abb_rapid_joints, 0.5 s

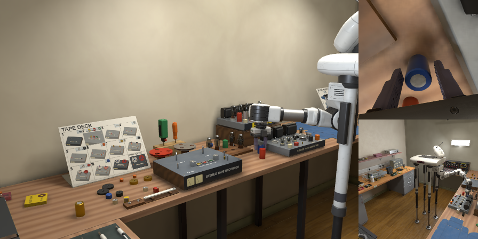R joints -58 96 97 114 -92 -81 -37, 693 11 37, 0 0 -100, -32 -95 0, 48. Torso joints 602. Base. Camera -560 1444 610, 81 -55 -21, -57 -82 -3
MoveAbsJ [-57.6,95.6,97.0,113.6,-92.3,-81.2,-36.8], vmax, fine, tool0;
g_MoveTo 48.3;
Set_torso [602.2];
Set_base [0.0,0.0,0.0];

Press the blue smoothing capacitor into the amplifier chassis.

g_MoveTo 0.0;
Set_base [-0.1,-0.2,0.0];
